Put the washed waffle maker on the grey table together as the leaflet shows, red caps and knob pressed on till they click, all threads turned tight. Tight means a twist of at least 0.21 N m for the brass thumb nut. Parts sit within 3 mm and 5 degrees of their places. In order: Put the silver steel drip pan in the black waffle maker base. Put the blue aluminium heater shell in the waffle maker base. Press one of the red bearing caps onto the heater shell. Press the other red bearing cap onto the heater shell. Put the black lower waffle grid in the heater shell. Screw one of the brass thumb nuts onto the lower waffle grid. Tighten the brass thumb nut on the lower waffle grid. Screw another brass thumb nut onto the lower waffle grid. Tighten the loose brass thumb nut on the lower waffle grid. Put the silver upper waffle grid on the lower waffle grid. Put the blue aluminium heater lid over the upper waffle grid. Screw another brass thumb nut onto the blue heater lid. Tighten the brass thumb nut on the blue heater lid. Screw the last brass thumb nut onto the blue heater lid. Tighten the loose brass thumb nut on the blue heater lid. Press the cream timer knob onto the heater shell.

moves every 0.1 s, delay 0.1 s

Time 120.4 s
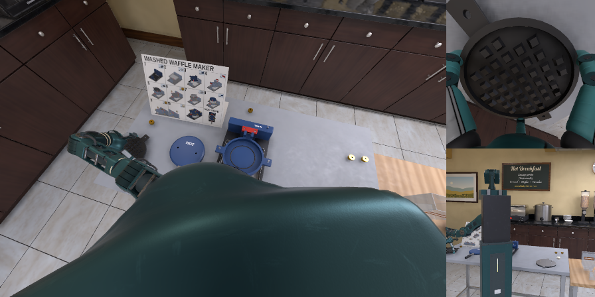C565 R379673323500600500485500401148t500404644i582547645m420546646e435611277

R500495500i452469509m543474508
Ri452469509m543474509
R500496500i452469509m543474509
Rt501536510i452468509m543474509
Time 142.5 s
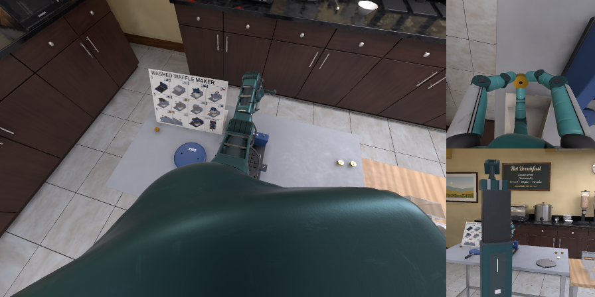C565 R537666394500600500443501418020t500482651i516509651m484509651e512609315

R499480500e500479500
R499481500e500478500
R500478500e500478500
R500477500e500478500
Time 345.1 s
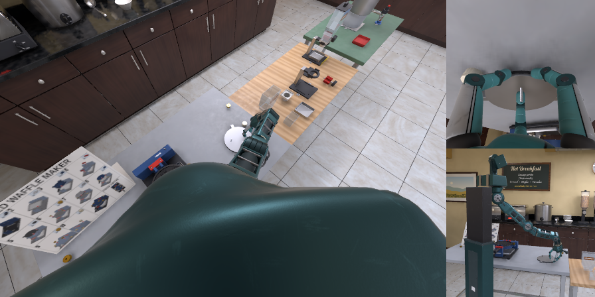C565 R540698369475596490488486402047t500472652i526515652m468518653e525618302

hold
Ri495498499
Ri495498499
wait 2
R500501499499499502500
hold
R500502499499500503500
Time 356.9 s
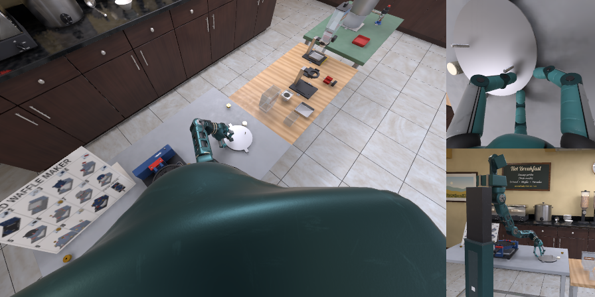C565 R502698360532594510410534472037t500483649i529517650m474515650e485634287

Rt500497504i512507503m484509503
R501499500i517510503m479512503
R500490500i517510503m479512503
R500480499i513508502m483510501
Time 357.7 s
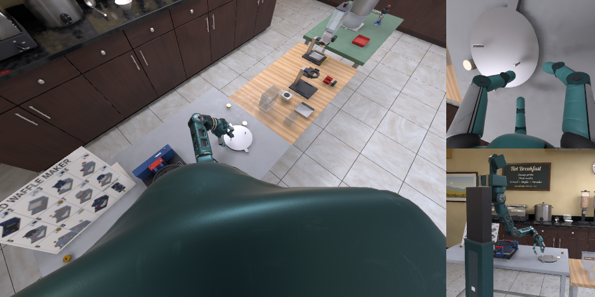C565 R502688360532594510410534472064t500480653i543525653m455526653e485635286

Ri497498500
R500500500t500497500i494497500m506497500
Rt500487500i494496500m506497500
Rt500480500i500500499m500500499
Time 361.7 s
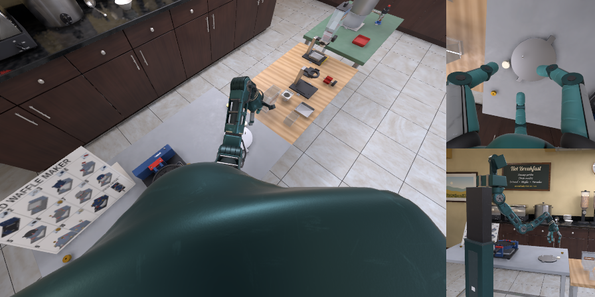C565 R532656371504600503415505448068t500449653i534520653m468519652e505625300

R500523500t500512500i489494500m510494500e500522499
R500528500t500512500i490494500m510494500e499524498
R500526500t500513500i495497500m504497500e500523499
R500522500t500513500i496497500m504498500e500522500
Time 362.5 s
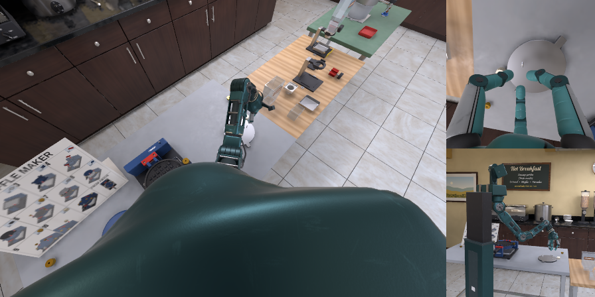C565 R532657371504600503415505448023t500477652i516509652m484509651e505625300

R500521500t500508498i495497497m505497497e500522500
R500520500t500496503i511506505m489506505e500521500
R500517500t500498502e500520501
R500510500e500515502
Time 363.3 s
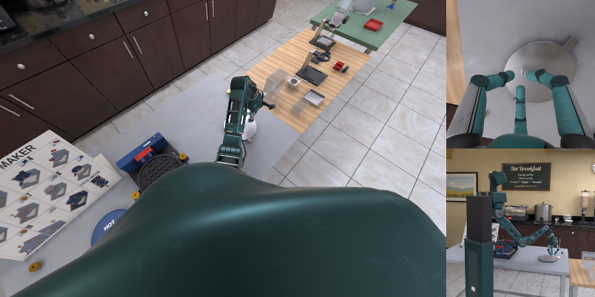C565 R532655371504600503415505448025t500479652i518510652m482511653e505625300

hold
R500508499
R499514498500499500500
R499517498
R500515499
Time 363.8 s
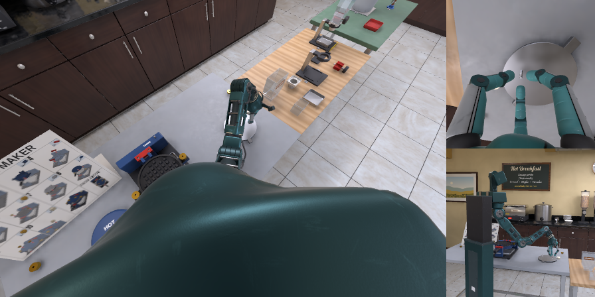C565 R532658370504600502415505447026t500479652i518510652m482511653e505626299

R500513499
R500510500
R500505500
R500502500
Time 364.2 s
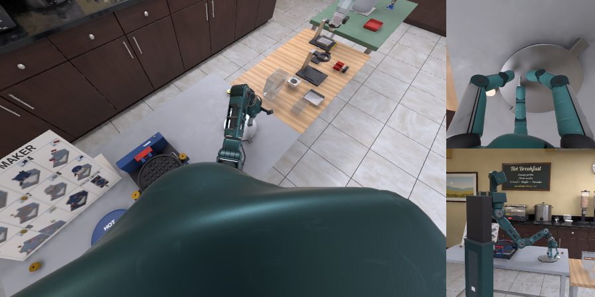C565 R532664370504600503415505447026t500479652i518510652m482511653e504628297

R500500500500500499500
hold
hold
hold
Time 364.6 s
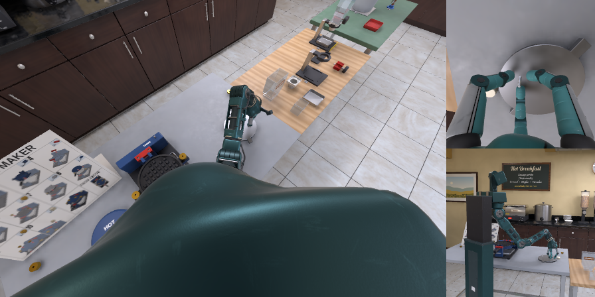C565 R532664370505600503415506447026t500479652i518510652m482511653e504628297

hold
Rt500505500i496498500m505497500
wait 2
Rt500505500i496498500m505497499
Ri496498500m505497500
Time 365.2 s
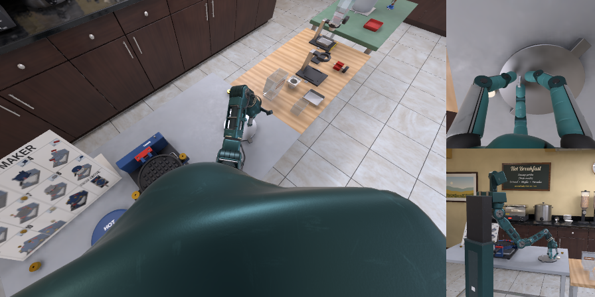C565 R532664370505600503415506447017t500483652i515509652m486508653e504628297

Rt500505500i496498500
Rt500505500i496498500m504498500
Rt500505500i496498500m505497500
Rt500499500i496498500m505497500
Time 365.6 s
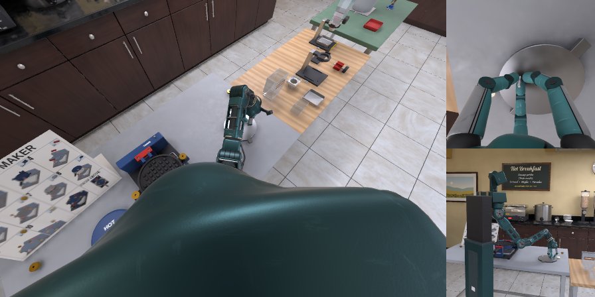C565 R532664370505600503415506447007t500488652i511506652m491505653e504628297

Rt500499499i496498500m501500499
Ri496498500
Rt500507497i493496496m510494494
Rt500519490i479488484m525486483
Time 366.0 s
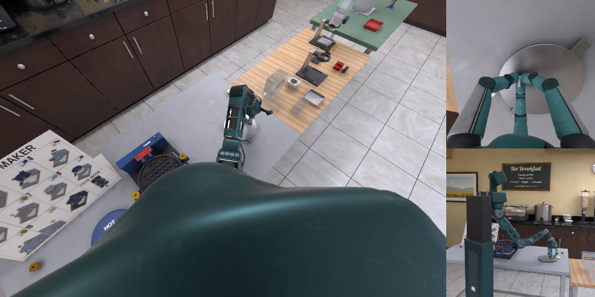C565 R532664370505600502415506447004t500488652i508504653m492505653e504628297

Rt500525485i472484475m532482474
hold
Ri474485477m529483476
Ri474485478
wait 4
R501499500
hold
Rt500524484i475485479
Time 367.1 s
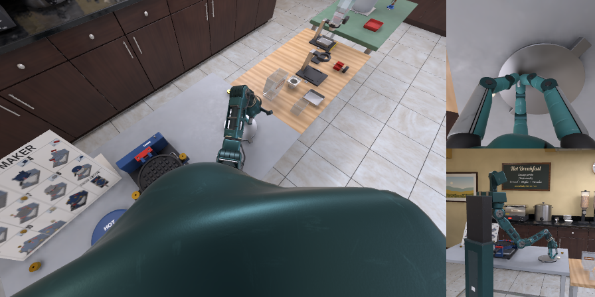C565 R532664370505600502415506447000t500490652i505503651m495503652e504628297

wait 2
R498494499502500497500
R497490498503500494500
R496488498504500492500t500525484i476484479
R496488498504500491500i476484479
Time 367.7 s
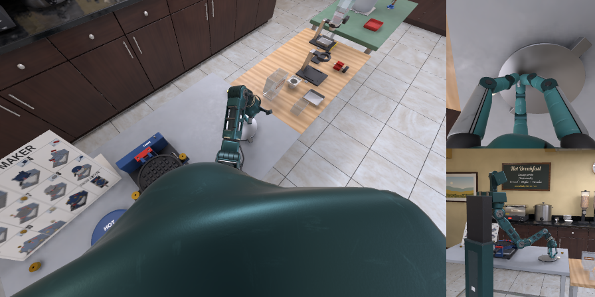C565 R532663370509599505416510447000t500490652i505503651m495503652e503629296

R495487498504500491500t500528481i473483475m532481471
R495488497504499492500t500530478i470481470m535480466
R494489498504498492500t500533475i467479466m537478461
R494490500504497492500i467479466
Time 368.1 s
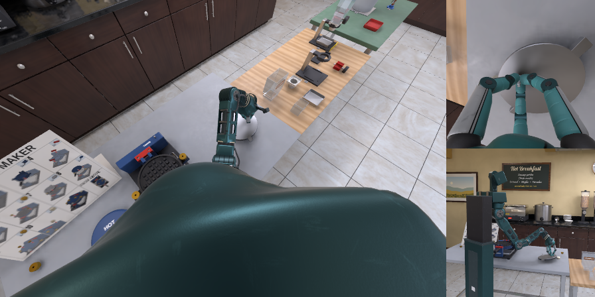C565 R530658369521597511418524448000t500490652i505503651m495503652e499632293

R493491501504496493500i467479466m536479462
R492491502504495494500i467479466
R492493502503494495500i467479466
R493493503502494496500i467479466
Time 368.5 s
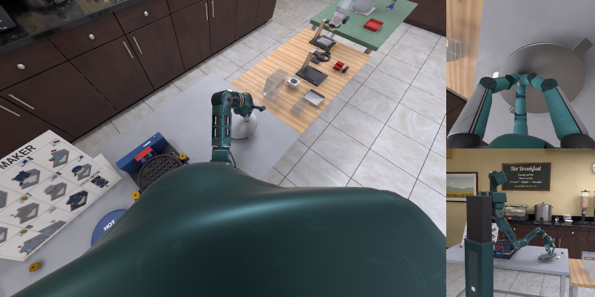C565 R528654370531593518424536445000t500490652i505503651m496503652e496634289

Ri467479466
R499498500501499499500t501533475i467479466
Rt501533475i468479467
Rt501533475i468479467
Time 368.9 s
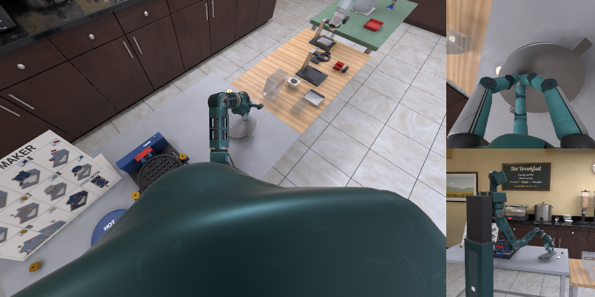C565 R526653371533592522429540442000t500490652i505503651m496503652e495635288

Rt501533475i468478467
Rt501533475i468478467
Rt501533475i468478467
Rt501533475i468478467
Rt501533475i468478467
Ri468478467m536479462
Rt501533474i468478467
R498495499499500501500t501533474i468478467
R497492497498500502500t501533475i468478468
R496490497498500502500t501533475i468478468
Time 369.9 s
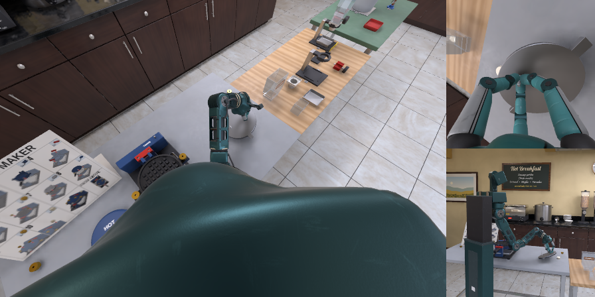C565 R526652370533592522428539442000t500490652i505503651m496503652e495634288

R496491497499500503500t501533475i468478467
R496490497499500503500t501533475i468477467
R496490497498500503500t501533475i468477467
R496490497498500503500t501533475i468477467
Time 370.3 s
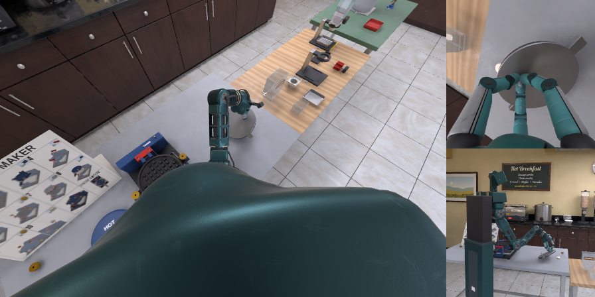C565 R524649369529594520427535441000t500490651i506503651m495503652e495633289

R496490497498500503500t501533475i468477466
R497489497498500503500t501532475i467477465
R497489498498500503500t501532475i467477465
R498489499498500503500t501532475i467477465m536479462
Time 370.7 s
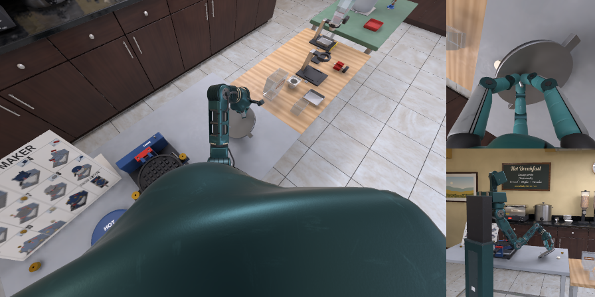C565 R522645368526595517426531440000t500491651i506504652m495503652e495632292

R499490500498500503500t501532476i467477465
R500493500t501532476i467477465
R500496499499500501500t501532476i467476465
Rt501532476i467476465
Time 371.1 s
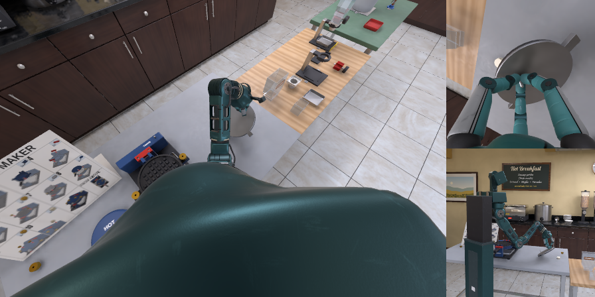C565 R522642368523596515425527440000t500491651i506504652m495503652e496630295

Rt501532476i467476465
Rt501532476i467476465
Rt501532476i467476464
Rt501532476i467476464
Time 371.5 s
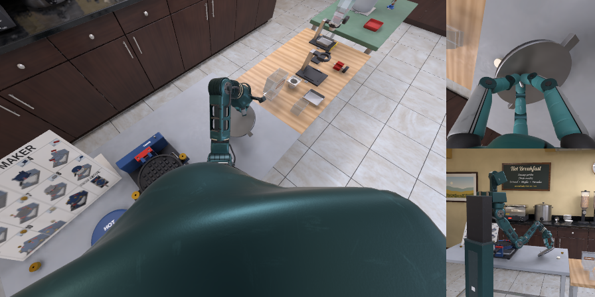C565 R522642368522596515425527440000t500491651i506504652m495503652e496630295

Rt502532476i466476464m536480463
Rt502532476i466476464m536480463
Rt502532476i466476464m536480463
Rt502532476i466476464m536480463 B499500501
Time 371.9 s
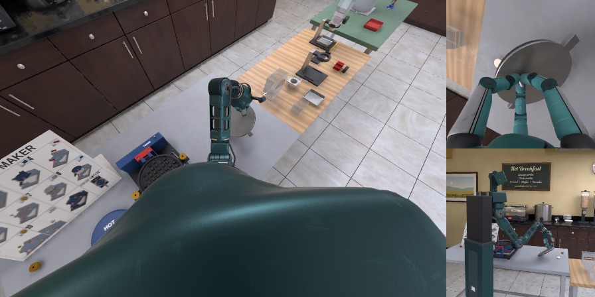C565 R522642368522596515425527440000t500491651i506504652m495503652e496630295

Rt502532476i466476464m536480463 B492500506
Rt502532476i466476464m536480463 B480500517
Rt502532476i466476463m536480463 B465499530
Rt502532476i466476463m536480463 B453498541
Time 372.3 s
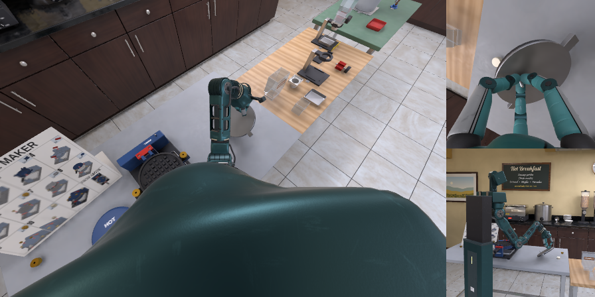C565 R522643367523596514425526439000t500491651i506504652m495503652e496630293

R499495495t502531476i466476463m536480463 B444498548
Rt502531476i466476463m536480463 B439497551
Rt502531476i466476463m536480463 B439497553
Rt502531477i466476463m536480463 B443497549
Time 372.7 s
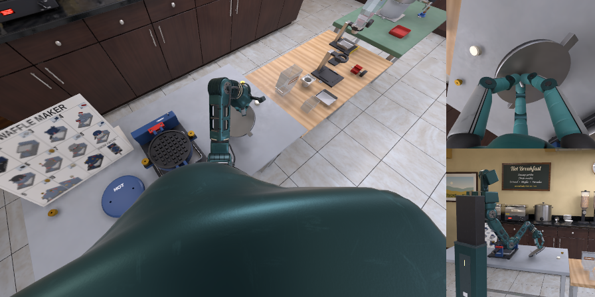C565 R522642368523596515425527440000t500491651i506504652m495503652e496630295

Rt502531477i466476463m536480463 B450498541
Rt502531477i466476463m536481464 B461499532
Rt502531477i466476463m536481464 B474499522
Rt502531477i466476462m536481463
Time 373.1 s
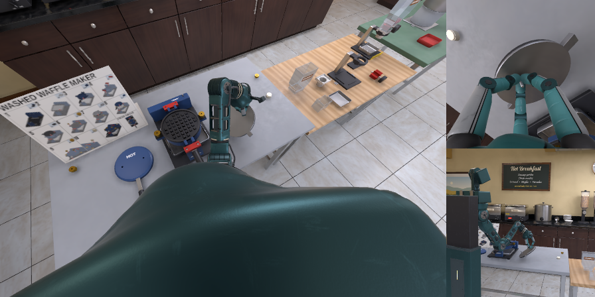C565 R522642368522596515425527440000t500491650i506504652m495503652e496630296

R500501503t502531477i466476462m536481463
Rt502531477i465476462m536481464
Rt502531477i465475462m536481464
Rt502531477i465475462m536481464
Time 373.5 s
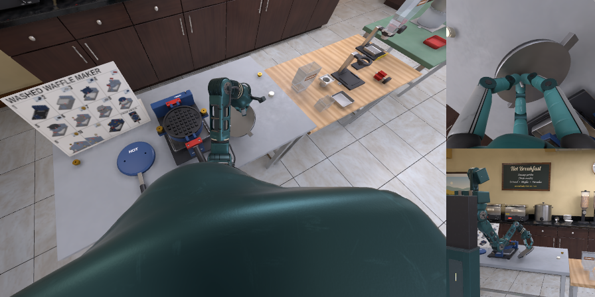C565 R522642367522596515425527440000t500491651i506504652m495503652e496630294

Rt502531477i465475462m536481464
Rt502531477i465475462m536481464
R500499501t502531477i465475462m536481464
Rt502531477i465475462m536481464
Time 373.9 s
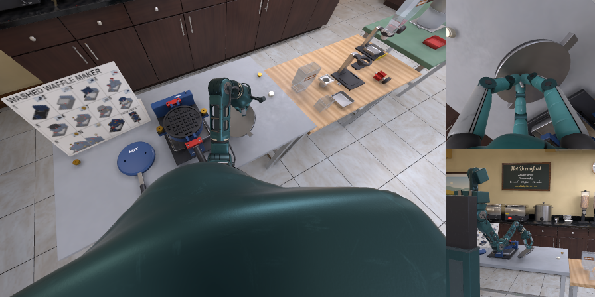C565 R522642368522596515425527440000t500491651i506504652m495503652e496630295

Rt502531477i465475462m536481464
Rt502531477i465475462m536481464
R500497499t502531477i465475461m536481464
R500493500t502531477i465475461m536481464e500495501
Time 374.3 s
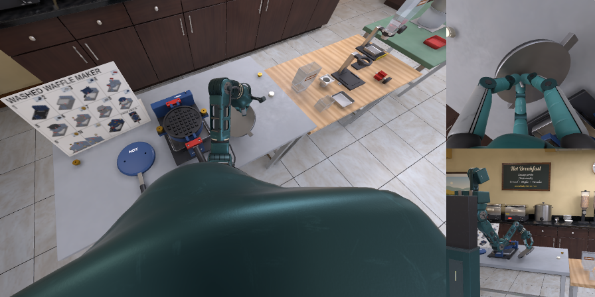C565 R522642368522596515425527440000t500491651i506504652m495503652e496630295

R499488500t502531478i465475462m536482464e500489500
R499482499t502531477i466475462m536482464e500483500
R500478499t502531478i465475462m536482465e500480500
R500474499t502531477i465475461m536482464e500477502
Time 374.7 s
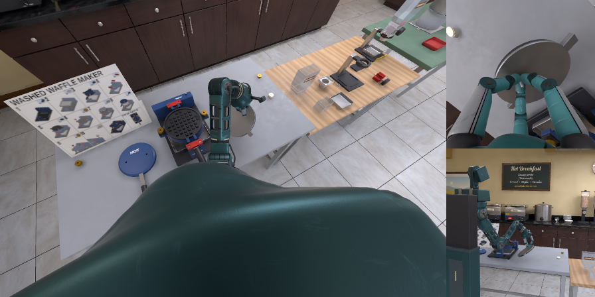C565 R522642368522596515425527440000t500491651i506504652m495503652e496630295

R500471499t502531477i465475461m536482464e500476503
R500473500t502531478i465475462m536482465e500477503
R500477500t502531478i466475462m536482465e500478501
R500479499t502531478i465475462m536482465e500478500
